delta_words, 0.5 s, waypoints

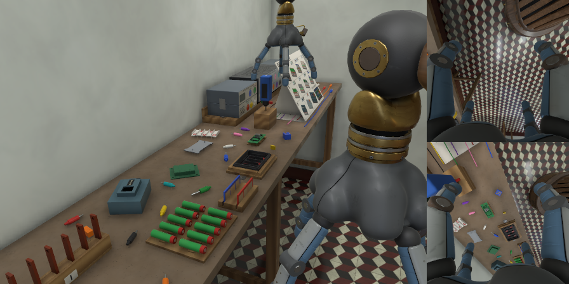R 247 252 1214, 0 100 0, -13 0 -99, 195, tips 0 -110 179, 109 0 179, 0 109 179, -109 0 179. L 160 335 318, -4 100 -2, 94 4 34, 195, tips 0 110 179, 110 0 179, 0 -110 179, -110 0 179. Base. Camera 513, -2 39 92, 100 5 0

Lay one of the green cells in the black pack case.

R right 0 tipaway 0 L right 26 down 7 away 4 tipaway 1 tipright 2
